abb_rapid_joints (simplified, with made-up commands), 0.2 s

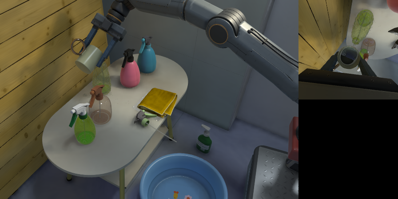R joints 19 65 36 48 80 -116, 1018 -75 591, 28 68 -68, -96 14 -26, 72. Torso joints 188. Camera 494 827 1337, 21 -70 -68, -94 -33 5
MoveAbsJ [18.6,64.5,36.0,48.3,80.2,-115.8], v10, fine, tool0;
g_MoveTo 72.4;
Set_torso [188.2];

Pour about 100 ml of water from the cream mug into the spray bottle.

MoveAbsJ [19.1,64.7,36.3,50.2,80.5,-116.8], v40, fine, tool0;
g_MoveTo 62.6;
